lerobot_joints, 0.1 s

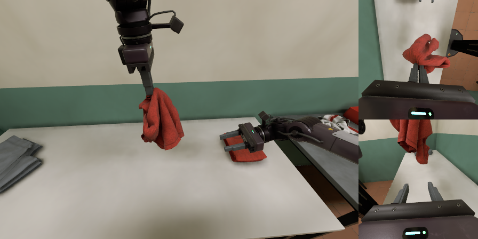R joints 89 64 -103 90 -28 64 50, 510 -160 246, -10 95 -29, 99 11 0, 50. L joints 154 14 -127 82 -84 60 59, 484 103 483, 7 -5 -100, -99 -11 -7, 3. Torso joints 736. Base. Head 3 39. Camera 141 2 658, 77 4 -63, 5 -100 0
{"right_j1.pos": 88.7, "right_j2.pos": 63.8, "right_j3.pos": -102.9, "right_j4.pos": 89.8, "right_j5.pos": -28.4, "right_j6.pos": 63.6, "right_j7.pos": 50.2, "right_grip.pos": 46, "left_j1.pos": 154.4, "left_j2.pos": 13.9, "left_j3.pos": -126.8, "left_j4.pos": 81.6, "left_j5.pos": -84.1, "left_j6.pos": 60.3, "left_j7.pos": 58.6, "left_grip.pos": 3, "t1.pos": 736.3, "forward.pos": 0.0, "left.pos": 0.0, "turn_left.pos": 0.0, "pan.pos": 3.0, "tilt.pos": 39.1}

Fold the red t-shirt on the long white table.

{"right_j1.pos": 82.1, "right_j2.pos": 63.9, "right_j3.pos": -97.4, "right_j4.pos": 93.7, "right_j5.pos": -22.6, "right_j6.pos": 61.0, "right_j7.pos": 54.5, "right_grip.pos": 43, "left_j1.pos": 154.4, "left_j2.pos": 13.8, "left_j3.pos": -126.9, "left_j4.pos": 81.6, "left_j5.pos": -84.1, "left_j6.pos": 60.5, "left_j7.pos": 58.5, "left_grip.pos": 0, "t1.pos": 736.3, "forward.pos": 0.1, "left.pos": 0.3, "turn_left.pos": 0.0, "pan.pos": 2.8, "tilt.pos": 39.2}
